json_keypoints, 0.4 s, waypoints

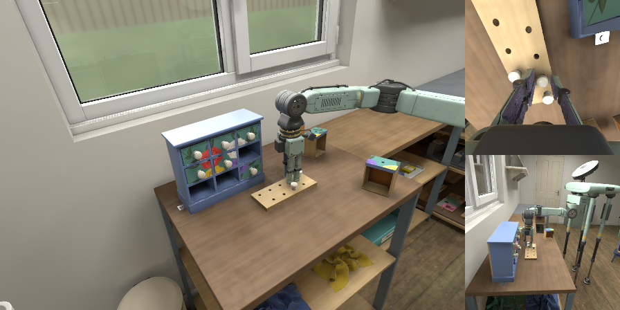R 762 196 41, 0 0 -100, 82 -57 0, 30. Base. Camera 425 839 528, 59 -65 -48, -77 -63 -10
{"arm": {"points": [761.6, 195.7, 161.4, 741.1, 209.8, 41.4, 782.1, 181.5, 41.4]}, "base": [0.0, 0.0, 0.000]}

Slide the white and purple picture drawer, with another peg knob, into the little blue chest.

{"arm": {"points": [761.6, 195.6, 158.2, 753.4, 201.3, 38.2, 769.8, 189.8, 38.2]}}
